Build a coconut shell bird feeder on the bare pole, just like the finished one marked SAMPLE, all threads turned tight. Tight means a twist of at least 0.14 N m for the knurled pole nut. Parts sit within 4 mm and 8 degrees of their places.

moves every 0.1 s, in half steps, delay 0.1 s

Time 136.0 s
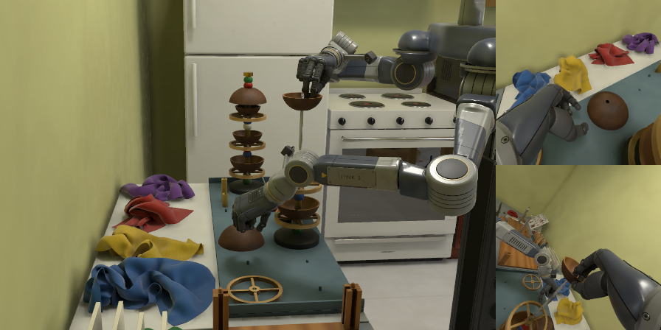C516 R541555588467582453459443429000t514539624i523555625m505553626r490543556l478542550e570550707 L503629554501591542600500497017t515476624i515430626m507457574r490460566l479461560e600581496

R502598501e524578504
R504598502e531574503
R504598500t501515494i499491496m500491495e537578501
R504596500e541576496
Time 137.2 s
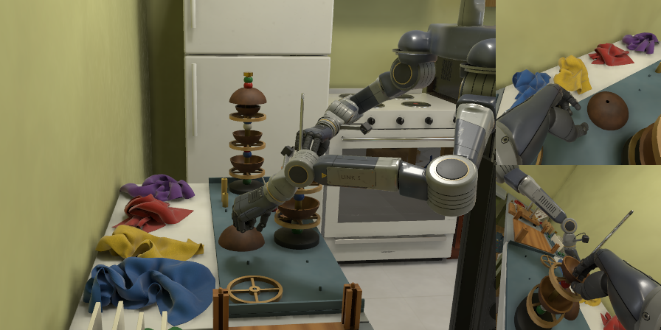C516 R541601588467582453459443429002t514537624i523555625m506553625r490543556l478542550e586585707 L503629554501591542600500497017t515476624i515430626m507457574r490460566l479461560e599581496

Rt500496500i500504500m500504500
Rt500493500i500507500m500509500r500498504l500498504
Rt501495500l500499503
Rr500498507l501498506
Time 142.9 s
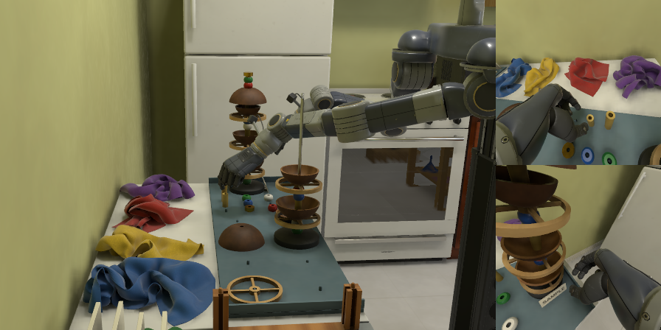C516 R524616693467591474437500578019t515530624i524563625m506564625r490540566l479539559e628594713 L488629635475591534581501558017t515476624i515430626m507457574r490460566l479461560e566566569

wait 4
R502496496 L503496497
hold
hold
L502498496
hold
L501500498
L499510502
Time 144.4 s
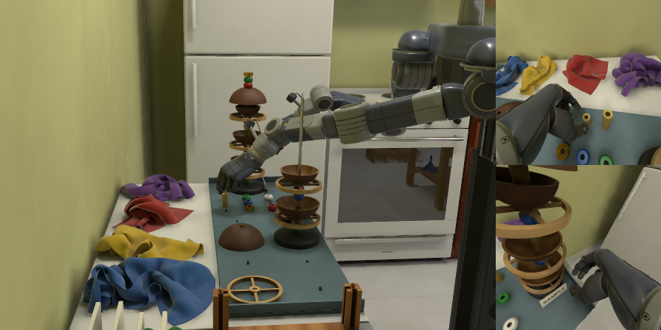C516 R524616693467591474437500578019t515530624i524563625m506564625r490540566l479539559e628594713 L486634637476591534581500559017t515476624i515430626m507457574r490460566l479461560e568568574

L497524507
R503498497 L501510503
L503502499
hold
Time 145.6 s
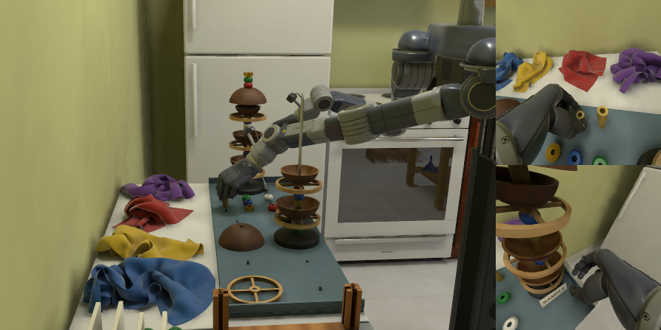C516 R524616693467591474437500578019t515530624i524563625m506564625r490540566l479539559e628594713 L485639639476591534581500559006t515470624i516440626m507457575r490460566l479461560e572570582

Lt500493498i501508497m500500498r500500498l500500498
L503498497t501489496i502511495m500500497r500500497l501500497
Lm500500497
Lt501488497m500500497r500500497l501499497
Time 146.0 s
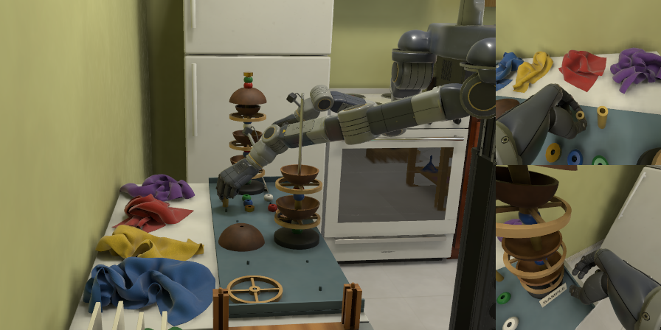C516 R524616693467591474437500578019t515530624i524563625m506564625r490540566l479539559e628594713 L485639639476591534581500559004t515469624i516442625m507457572r490460564l479461558e572570582

Lm500500497r500500497
Lm500500497l500500498
Li501511497m500500497r500500497l500500498
Ri500501501
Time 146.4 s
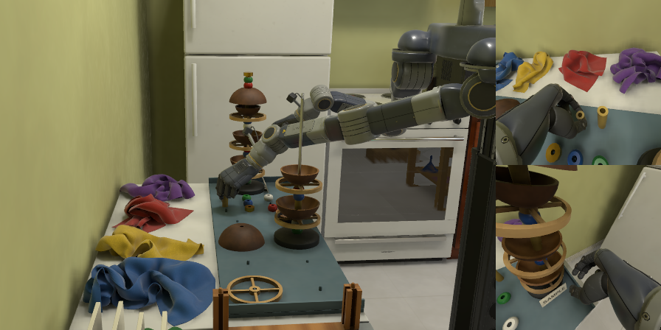C516 R524616693467591474437500578019t515530624i524563625m506564625r490540566l479539559e628594713 L485639639476591534581500559004t515468624i516442625m507456569r490460561l479460555e572570582

Rt499496501i499507502m500497498 Lt501489497m500500497r500499497l500499498
Rt500483502i498520503m499485486
Rt500470501i495531501m499479468 Lm500500497l500499498
Rt501465498i493533497m499486460 Lr499499499
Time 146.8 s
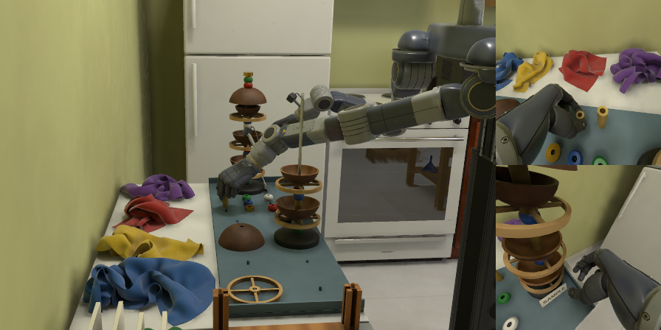C516 R524616693467591474437500578030t515520626i523577628m506553616r490540566l479539559e628594713 L485639639476591534581500559004t515468624i516441626m507456565r490459558l479459553e572570582

Rt500473496i494522495m501497467
Rt500485497i496511497m501501482 Lm500499498r499499499l500499499
Rm501499492
hold
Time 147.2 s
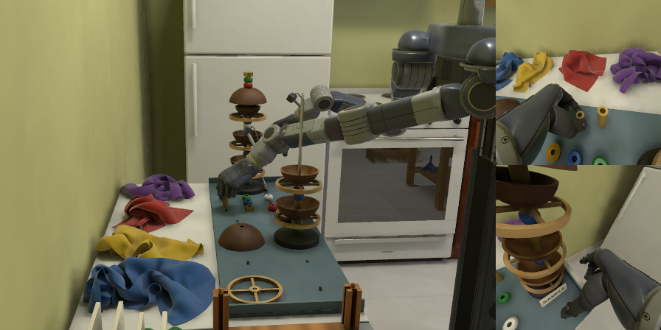C516 R524616693467591474437500578071t515488623i516604624m506545577r490540566l479539559e628594713 L485639639476591534581500559004t515468624i516441626m507456563r490458557l478458551e572570582

Rm500499498 Lr500499499
hold
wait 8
Rt500504501i499490502 L503484497
Rt500512502i499482502 L505466498
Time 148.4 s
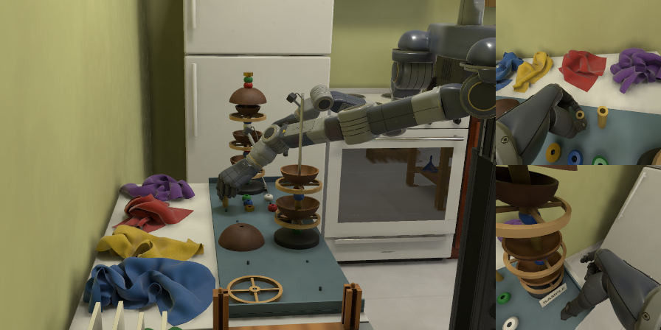C516 R524616693467591474437500578072t515487623i516606623m506543574r490540566l479539559e628594713 L485639639476591534581500559005t515468624i516441626m507455562r490458556l478458551e572570582

Rt500512501i500483501 L511442500502502501500
Rt500513500i500488500 L519422502500504500500e472466455
Rt500510500i500489500 L535410505500506500500e472460448
Rt500512500i500489500 L551404507500510500500e473456447
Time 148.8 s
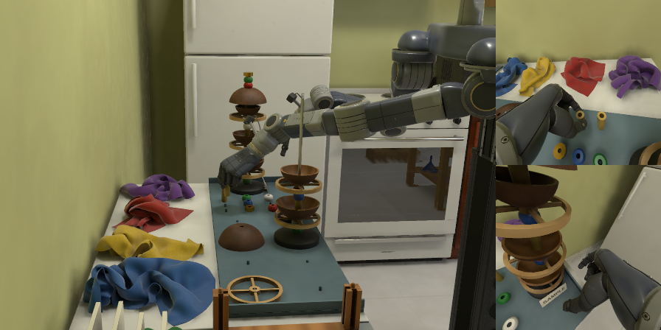C516 R524616693467591474437500578049t515501625i515587625m506543574r490540566l479539559e628594713 L487628639476591534582500558005t515468624i516441626m507455562r490458556l478458551e567565575

Rt500513500i500495500 L562404508500514500500e479458445
Rt500501500 L567408506500516500500e483462453
Rt500504500i500494500m500500499r500500499l500500499 L567410501501520498500e488460449
Rt500501500i500498500m500501500r499500500l500499500 L563408495501526498500e490462449
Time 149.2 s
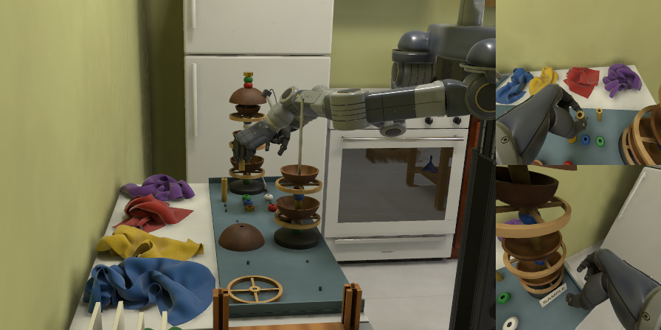C516 R524616693467591474437500578032t515514625i515578625m506543574r490540566l479539559e628594713 L499607641478591537587501550005t515468624i516441626m507455562r490458556l478458551e562556562

Rt500504500r499500500 L555408480500530500500e493460438
Rt500501500i500501500m500500501r500500501l500500501 L542408468500536500500
Rt500506499i500493499m500500499r500500499l500501499 L527414455499538497500
Rt500502500i500501500m500499500r501500500l500501500 L512422444501540498500
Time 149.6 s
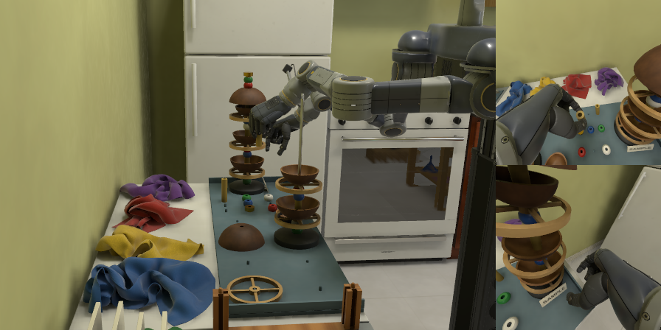C516 R524616693467591474437500578030t515515625i515576625m506544574r490540566l479539560e628594713 L511588638486591540595501530005t515468624i516441626m507455562r490458556l478458551e561548548

Ri500502500e498500499 L503430438501540498500e516480415
Rm500500501 L499436434500540500500e519486423
Ri500501500e496500498 L497440433500538500500e522492426
Rl500499500e498502499 L500444430500538500500e525500434
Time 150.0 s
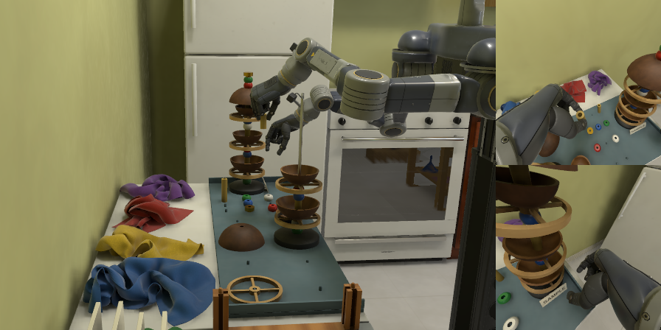C516 R524616693467591474437500578028t515517625i515576625m506543574r491540566l478540559e628594713 L512573625499591542600500501005t515468624i516441626m507455562r490458556l478458551e564544530

Re498496504 L506446428502540501500e524504441
L509448425500540500500
L515450426500538500500
L522452426501538498500
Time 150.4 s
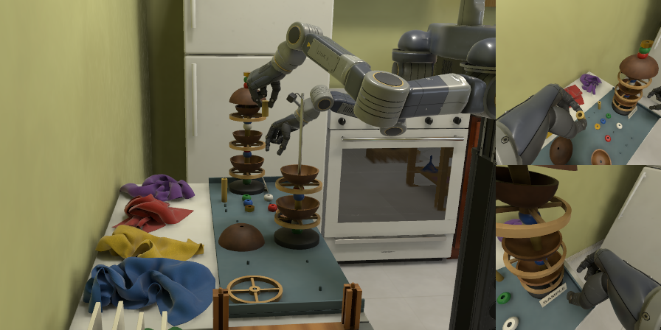C516 R524616693467591474437500578028t515517625i515576625m506543574r491540566l478539559e628594713 L513561610511591540596500473005t515468624i516441626m507455562r490458556l478458551e569544517

L529452425501540498500
Re499500502 L533452425500540500500e519498471
L537454427500538500500e517492477
L539454426500538500500e515492480
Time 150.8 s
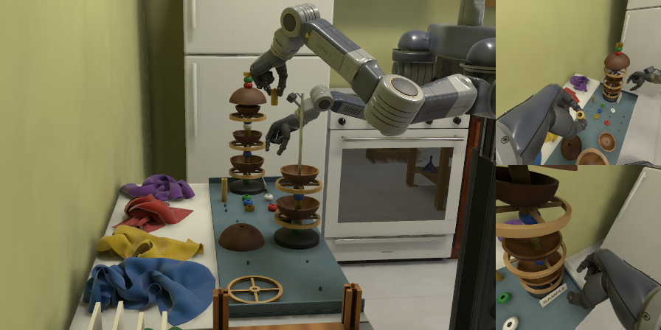C516 R524616693467591474437500578028t515517625i515576625m506543574r491540566l478539559e628594713 L519551594522591536584500446005t515468624i516441626m507455562r490458556l478458551e573545509

L540458430498536499500e510490487
L538462438498532499500e509488489
L528472456498524499500
L518484473500516500500
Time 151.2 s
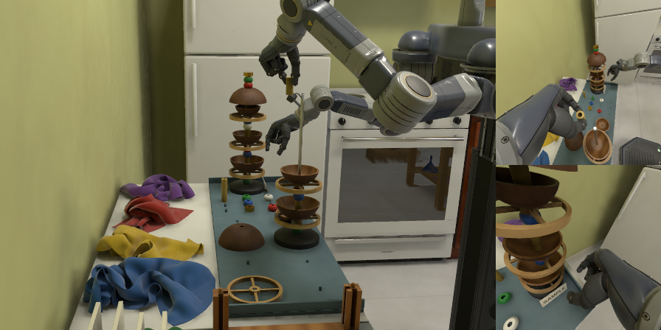C516 R524616693467591474437500578028t515517625i515576625m506543574r491540566l478539559e628594713 L527542578531591529568501426005t515468624i516441626m507455562r490458556l478458551e576543505

L509492489
hold
hold
L503500499498500499500
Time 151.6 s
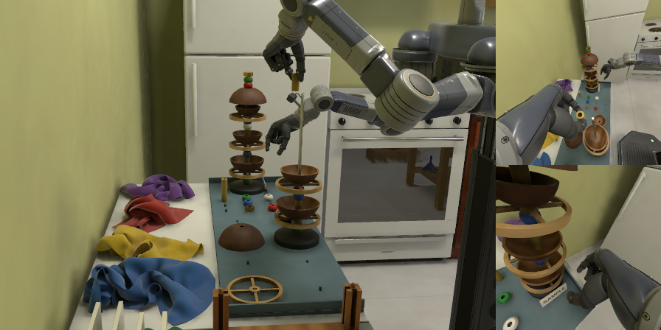C516 R524616693467591474437500578028t515517625i515576625m506543574r491540566l478539559e628593713 L529539575532591527562501422005t515468624i516441626m507455562r490458556l478458551e577542505

hold
hold
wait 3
L504500500
hold
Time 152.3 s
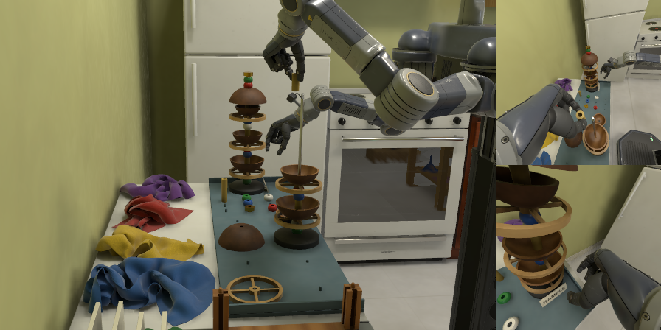C516 R524616693467591474437500578028t515517625i515576625m506543574r491540566l478539559e628593713 L529540575533591526562500422005t515468624i516441626m507455562r490457556l478458551e577542505

L503500499
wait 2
L510500507
L519500513
L523498517
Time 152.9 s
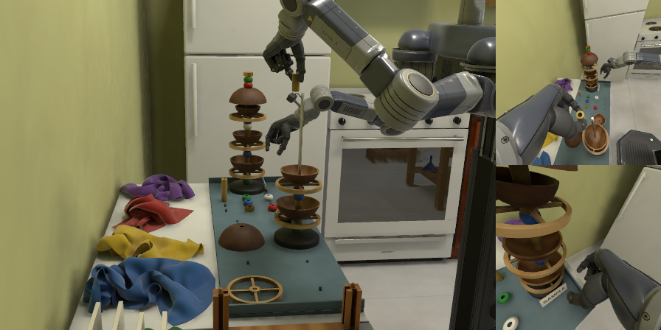C516 R524616693467591474437500578028t515517625i515576625m506543574r491540566l478539559e628593713 L530540575533591526562500422005t515468624i516441626m507455562r490458556l478458551e577542505

L524500515
L517502512
L510504507
L505506502
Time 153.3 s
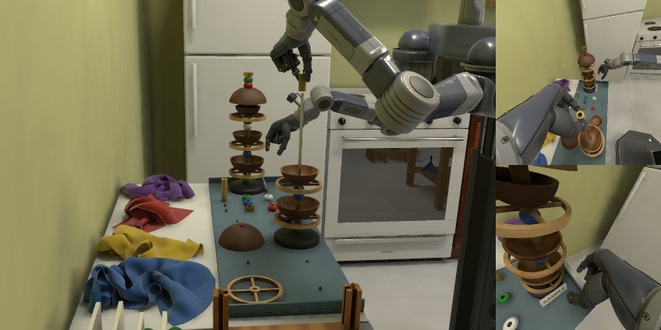C516 R524616693467591474437500578028t515517625i515576625m506543574r491540566l478539559e628593713 L534540579533591526562500422005t515468624i516441626m507455562r490458556l478458551e577543504

L504508500
L503508497
L503508497
hold
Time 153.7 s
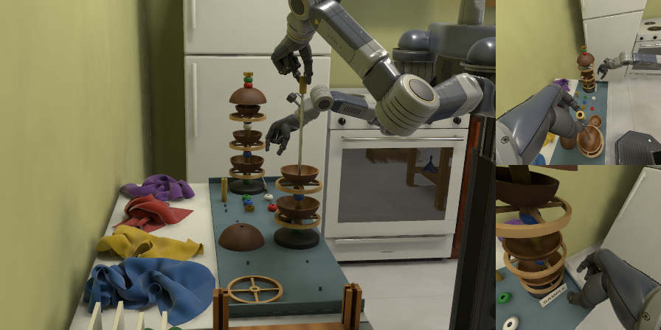C516 R524616693467591474437500578028t515517625i515576625m506543574r491540566l478539559e628593713 L534542579533591526562500422005t515468624i516441626m507455562r490458556l478458551e577545504

hold
hold
L503510499
L503524499e505510493
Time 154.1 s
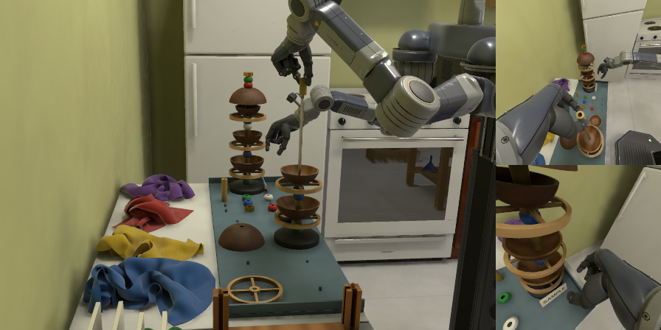C516 R524616693467591474437500578028t515517625i515576625m506543574r491540566l478539559e628593713 L534543579533591526562500422005t515468624i516441626m507455562r490458556l478458551e577545504

L503546499
L503566499
L503584499
L503594499e519562491
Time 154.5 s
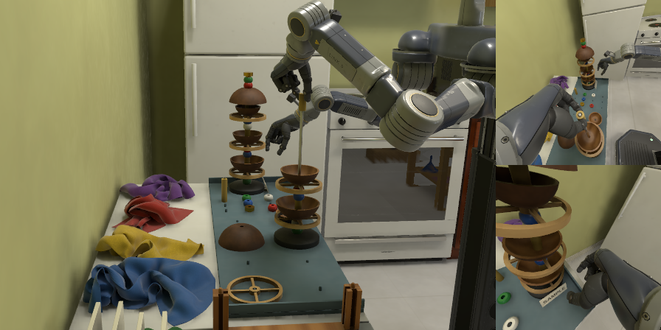C516 R524616693467591474437500578028t515517625i515576625m506543574r491540566l478539559e628594713 L534555579533591526562500422005t515468624i516441626m507455562r490458556l478458551e579551502

L503596499e524560491
L503598499e524560495
L503598499e525560498
L503596499e525560502
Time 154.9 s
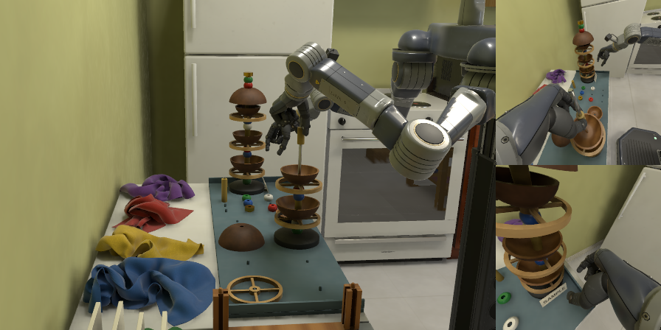C516 R524616693467591474437500578028t515517625i515576625m506543574r491540566l478539559e628594713 L534576579533591526562500422005t515468624i516441626m507455562r490458556l478458551e584565500

L503588499e523550503
L503574499e520540504
L503552499e514528504
L503532499t500492498i502509497e507516503
